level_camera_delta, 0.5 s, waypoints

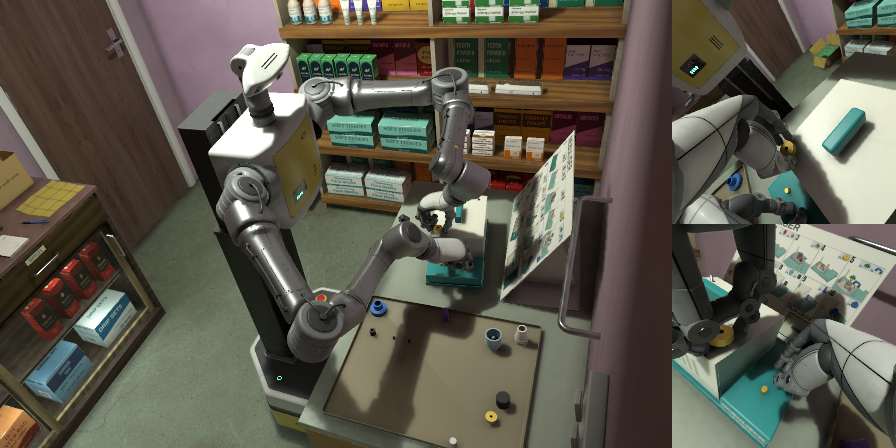R 130 1106 1057, 10 95 28, 100 -10 -2, 6, tips 17 40 134, 25 61 135, 7 62 135, -11 44 72. L 101 1040 1140, 0 100 0, 83 0 -56, 25, tips 15 -31 134, 25 -71 135, 6 -72 135, -11 -44 65. Base. Camera 1168, -12 65 75, 98 18 0

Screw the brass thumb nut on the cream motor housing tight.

R499514500501500503508t500500500i500500500m500515507r500500500 L502501502500372500501t500501500i500499500m500500500r500500502 B500500500
